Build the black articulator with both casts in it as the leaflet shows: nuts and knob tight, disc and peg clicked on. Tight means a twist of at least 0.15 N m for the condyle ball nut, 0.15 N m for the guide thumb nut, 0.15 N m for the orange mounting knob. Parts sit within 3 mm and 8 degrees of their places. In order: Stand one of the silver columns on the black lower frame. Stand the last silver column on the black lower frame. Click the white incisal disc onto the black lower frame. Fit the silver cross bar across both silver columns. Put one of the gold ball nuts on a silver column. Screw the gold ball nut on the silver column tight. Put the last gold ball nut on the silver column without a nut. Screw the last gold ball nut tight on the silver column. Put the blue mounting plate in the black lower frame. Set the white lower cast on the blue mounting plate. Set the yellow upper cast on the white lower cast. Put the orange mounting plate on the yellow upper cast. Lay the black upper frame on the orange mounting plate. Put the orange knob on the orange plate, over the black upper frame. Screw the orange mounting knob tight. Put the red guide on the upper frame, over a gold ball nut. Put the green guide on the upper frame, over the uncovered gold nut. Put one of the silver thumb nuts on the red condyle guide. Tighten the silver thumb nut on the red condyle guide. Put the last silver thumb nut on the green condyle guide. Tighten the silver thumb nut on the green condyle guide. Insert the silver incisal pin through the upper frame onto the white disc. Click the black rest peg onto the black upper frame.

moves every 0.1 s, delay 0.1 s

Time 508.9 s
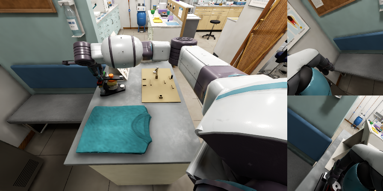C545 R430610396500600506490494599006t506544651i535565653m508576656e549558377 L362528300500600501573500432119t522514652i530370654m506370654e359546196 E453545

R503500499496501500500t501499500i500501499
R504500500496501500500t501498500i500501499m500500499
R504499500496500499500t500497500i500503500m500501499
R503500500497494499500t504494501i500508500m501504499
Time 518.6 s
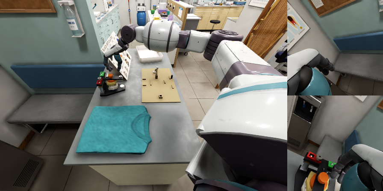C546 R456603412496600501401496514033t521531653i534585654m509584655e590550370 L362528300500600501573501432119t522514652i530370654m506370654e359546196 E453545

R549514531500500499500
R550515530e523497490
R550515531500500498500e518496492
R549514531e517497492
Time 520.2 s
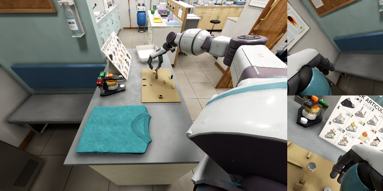C545 R528629458500600500401500513033t521531653i534585654m509584655e608552362 L362528300500600501573500432119t522514652i530370654m506370654e359546196 E453545

hold
hold
hold
R497511500
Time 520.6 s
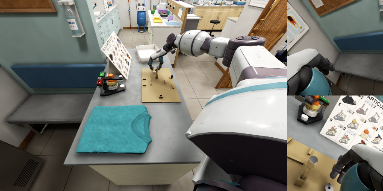C545 R529630458500600500401500513033t521531653i534585654m509584655e608553363 L362527300500600501573501432119t522514652i530370654m506370654e359546197 E453545

R495521500
R496523499
R499516500
R500508500
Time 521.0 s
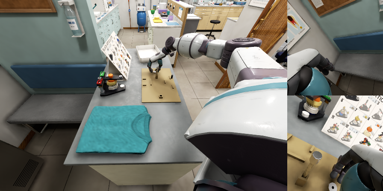C545 R527636458500600500401500513033t521531653i534585654m509584655e606555363 L362528300500600501573501432119t522514652i530370654m506370654e359546196 E453545

hold
Rt501501500
hold
hold
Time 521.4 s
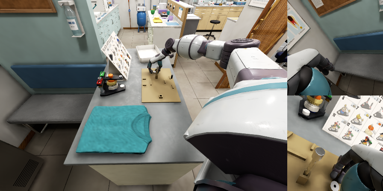C545 R527638458500600500401500513033t520531653i534585654m509584655e605555364 L362527300500600501573501432119t522514652i530370654m506370654e359546197 E453545

R500501500
R500500500t501502500m500498500
Rt501505500i500496500m500495500
Rt501505500
Rt500505500i500496500m501495500
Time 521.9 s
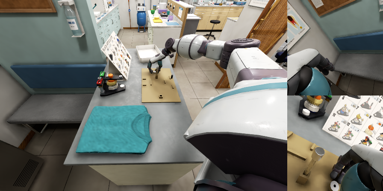C545 R527638458500600500401500513030t521533653i534584654m509582655e605555363 L362527300500600501573501432119t522514652i530370654m506370654e359546197 E453545

Rt500505500i500496500m501495500
Rt500505500m500495500
Rt500506500i500496501m500494500
Rt500501499i500496500m500499499
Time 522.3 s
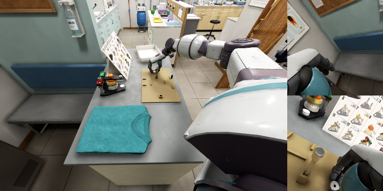C545 R527638458500600500401500513020t521537654i534578654m509576655e606555363 L362527300500600501573501432119t522514652i530370654m506370654e359546197 E453545

Ri500495500m500500499
Rt500504499i500499499m500498499
Rt501509498i499498499m499495499
Rt501513498i499497499m499494499
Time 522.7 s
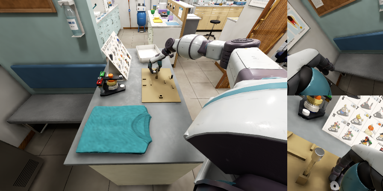C545 R527638458500600500401500513018t521537653i534575655m509575654e606555363 L362527300500600501573501432119t522514652i530370654m506370654e359546197 E453545

Ri499496499
Ri499495499m500495498
hold
Rt500511497i499494498m500494497
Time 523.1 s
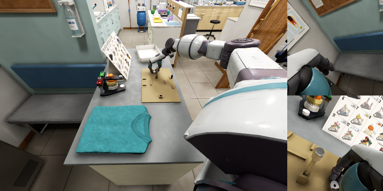C545 R527638458500600500401500513015t522539654i534576655m509574655e606555363 L362527300500600501573501432119t522514652i530370654m506370654e359546197 E453545

hold
hold
R493495497500499500500t500512497
R485489493500496500500
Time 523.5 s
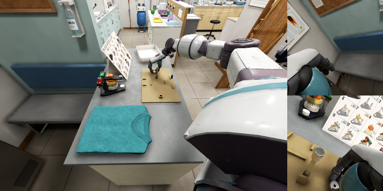C545 R527638458500600500401500513015t522539654i534576654m509574655e606555363 L362527300500600501573501432119t522514652i530370654m506370654e359546197 E453545

R472483487500493500500
R462481482500491500500t500513496
R454481478500489500500
R452480477500488500500i499494498e484497508
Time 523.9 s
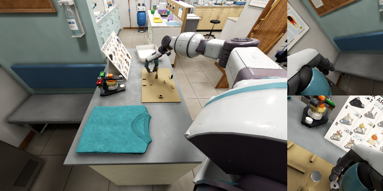C545 R517632453500600500400500505015t522539654i534576654m509574655e604555364 L362527300500600501573501432119t522514652i530370654m506370654e359546197 E453545

R451479476499488500500e481496509
R450478476499488500500
R451479476499487500500
R450478477500487500500
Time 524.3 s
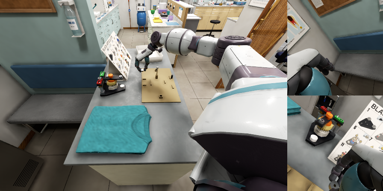C545 R498624444500600500401500488015t522540653i534576654m509574655e597554368 L362528300500600501573500432119t522514652i530370654m506370654e359546197 E453545

R450479477500488500500
R450479476500488500500e470496510
R450479476499488500500
R450478477499488500500
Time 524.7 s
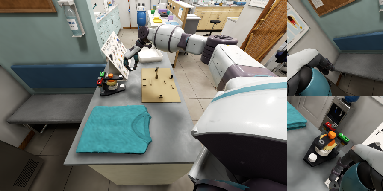C545 R478615434500600501404501471015t522540653i534576654m509574655e585554372 L362528300500600501573500432119t522514652i530370654m506370654e359546197 E453545

R450480476499488500500
R451479476500487500500
R451478476500487500500e459494507
R451479476500488500500e456492506
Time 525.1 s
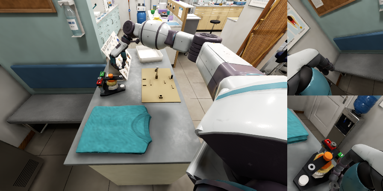C545 R458607424500600500411500454015t522540653i534576654m509574655e570553375 L362528300500600501573500432119t522514652i530370654m506370654e359546196 E453545

R450482476500488500500e455494504
R452487477500489500500e455497502
R459499481500491500500e460501501
R467507485500493500500e469503499
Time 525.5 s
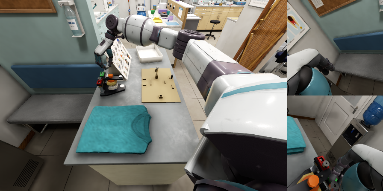C545 R438600415500600500420500440015t522540653i534576654m509574655e552551378 L362528300500600501573500432119t522514652i530370654m506370654e359546197 E453545

R481515491
R492517496
R499511500
hold
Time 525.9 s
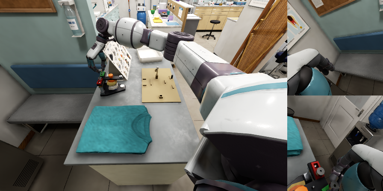C545 R429604410501600500424501435015t522540653i534576654m509574655e543553377 L362528300500600501573500432119t522514652i530370654m506370654e359546197 E453545

hold
hold
hold
hold
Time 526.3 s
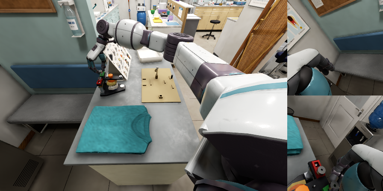C545 R429605410500600500424500435015t522540653i534576654m509574655e543554377 L362528300500600501573501432119t522514652i530370654m506370654e359546197 E453545

Rt499513496
R501502501
R502504501
R501505501
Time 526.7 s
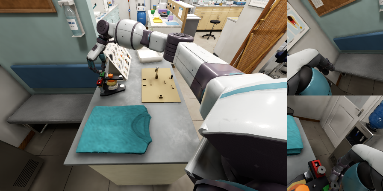C545 R429606410500600500424500435015t521540653i534576654m509574655e543554377 L362528300500600501573501432119t522514652i530370654m506370654e359546197 E453545

R500504501
R500503500
R500503500
R500504500
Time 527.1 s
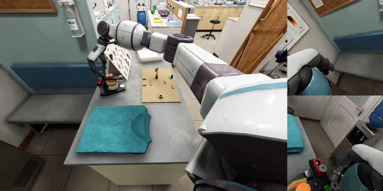C545 R429607410500600500424500435015t521540653i534576654m509574655e543555377 L362528300500600501573501432119t522514652i530370654m506370654e359546196 E453545

R500505500
R500505500
R500504500
hold
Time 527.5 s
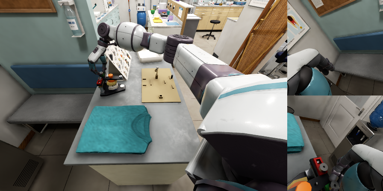C545 R429609411500600500424500435015t521540653i534576654m509574655e543556377 L362528300500600501573501432119t522514652i530370654m506370654e359546197 E453545

hold
R501500500500511500500t500515496i499492498m500492497
R501500500500523500500t500519494i499490497m500490496e528494501
R501500500500533501500t501519494e538481502
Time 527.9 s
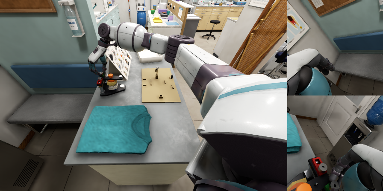C545 R429609411501600500418500443015t520540653i534575654m509574655e545556377 L362528300500600501573500432119t522514652i530370654m506370654e359546196 E453545

R501500499501538501500m499490496e538467502
R501500499500540501500e535466500
R501500499500537501500t502519494
R501500499500534501500
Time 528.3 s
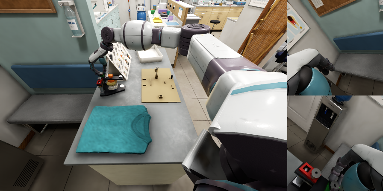C545 R429610411501600500400501491014t520540653i534575654m509574655e558546378 L362528300500600501573501432119t522514652i530370654m506370654e359547197 E453545

R500500499501533501500e516484498
R500500499501533501500
R500500498500533501500e503481499
R500501499500533500500
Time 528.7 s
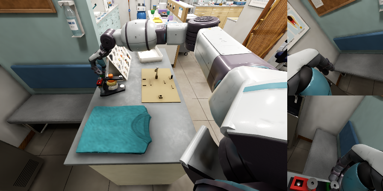C545 R429610410500600500407500536014t520540653i534575654m509574655e564539377 L362528300500600501573500432119t522514652i530370654m506370654e359547196 E453545

R500501499501533500500
R499501499501536500500e487494501
R499500499501539500500
R499500499500543500500
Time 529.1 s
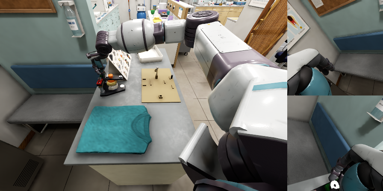C545 R429610410500600499434500575014t520540653i534575654m509574655e562535377 L362528300500600501573500432119t522514652i530370654m506370654e359546196 E453545

R498501499500550499500e458495501
R498501499500556499500
R498500500501558499500e439498498
R498501500501559498500
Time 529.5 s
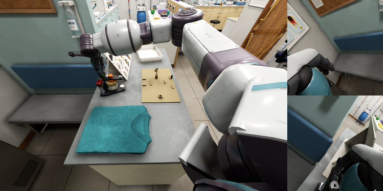C545 R429610410498600499499501600014t521540653i534575654m509574655e547534378 L362528300500600501573501432119t522514652i530370654m506370654e359546197 E453545

R498501500500559498500e435507492
R498500500500557498500e439506489
R499501500500547498500e449497488
R499501499500534498500e461490489
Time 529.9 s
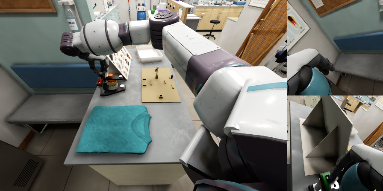C545 R429610410498600500570501571014t521540653i534575654m509574654e525536375 L362527300500600501573501432119t522514652i530370654m506370654e359546197 E453545

R499500499500518498500
hold
R500501500500501499500t503519494
hold
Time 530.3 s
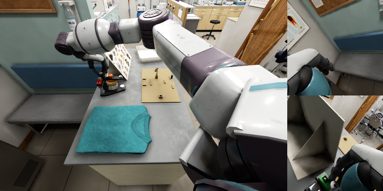C545 R428610410500600500584500554014t521540653i534575654m509574654e515534372 L362528300500600501573500432119t522514652i530370654m506370654e359546197 E453545

hold
Rt501509498i499496499m500496499
R499500501t499500500i499500500m500501500e498494499
Rt499500500i500501500e498493499
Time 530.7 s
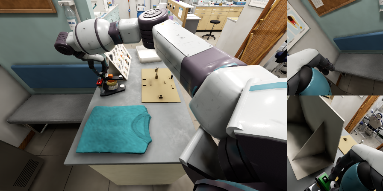C545 R428610410500600500585500553015t522539653i534575655m509574655e514534372 L362528300500600501573501432119t522514652i530370654m506370654e359546197 E453545

Rt499500500m500501500
Rt500500499i500501500m500501500
Rt500499500i500501500m500502500
Rt500495500i500505500m500506500
R500500500t500491500i500508500m500511500
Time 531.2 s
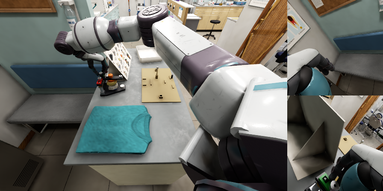C545 R428609410500600500585500553019t521538653i534577655m509576655e514531372 L363527300500600501573501432119t522514652i530370654m506370654e359546197 E453545

Rt501493500i499506500m500508500
Rt501498500m500503500
hold
Rt500501500
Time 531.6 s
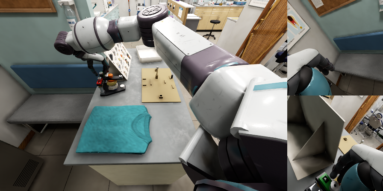C545 R428609410500600500585500553033t521531653i533584655m509585655e514531372 L363527300500600501573501432119t522514652i530370654m506370654e359546197 E453545

R500499500
Re498492498
R499498500
R498497500
R499500499500496500500
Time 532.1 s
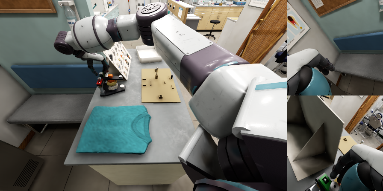C545 R428609410500600500585500553033t521531653i533584655m509585655e513530371 L362528300500600501573501432119t522514652i530370654m506370654e359546197 E453545

R500500500500489500500
R501499500500479500500
R501500500500470500500e527489506
R501499499500460500500
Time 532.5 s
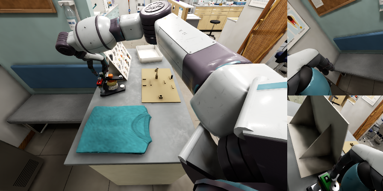C546 R428609410500600500572500569033t521531653i533584655m509585655e517529372 L362528300500600501573500432119t522514652i530370654m506370654e359547196 E453545

R501499499500452501500
R502500499500447501500
R502500500500445501500
R502500500500444501500e560503505
